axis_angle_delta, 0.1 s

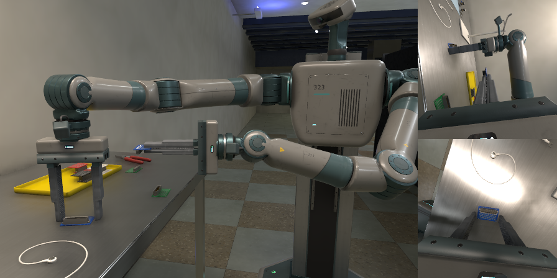R 735 -564 12, 0 0 -100, 38 -92 0, 67. L 595 -468 137, 33 -95 0, 0 0 100, 1. Camera 1214 -125 274, -94 -29 -17, -29 96 0

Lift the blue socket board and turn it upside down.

right position: 0.0 0.0 -0.3; gripper: 6.7
left position: 0.0 0.0 0.0
